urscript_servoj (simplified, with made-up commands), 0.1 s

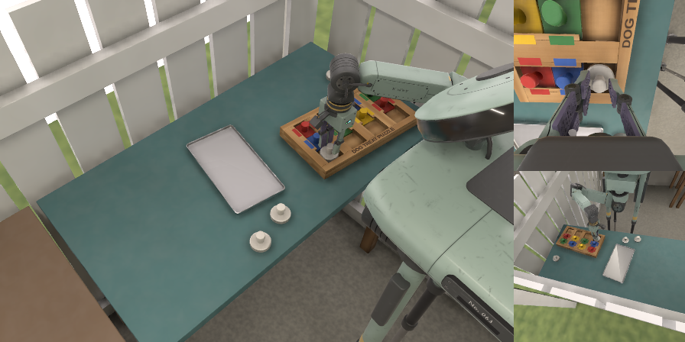R joints 89 102 -66 133 -65 99 -40, 523 -103 73, 1 0 -100, -100 2 -1, 29. Torso joints 569. Base. Camera -24 569 996, 50 -38 -78, -61 -80 0
servoj([1.5472, 1.7777, -1.1485, 2.3267, -1.1351, 1.7213, -0.6929])
rq_move(194)
set_torso([0.569])
set_base([0.000, 0.000, 0.0000])

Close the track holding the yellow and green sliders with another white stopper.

servoj([1.5441, 1.7869, -1.1321, 2.3178, -1.1181, 1.7292, -0.6916])
rq_move(177)
set_base([0.000, 0.000, -0.0005])
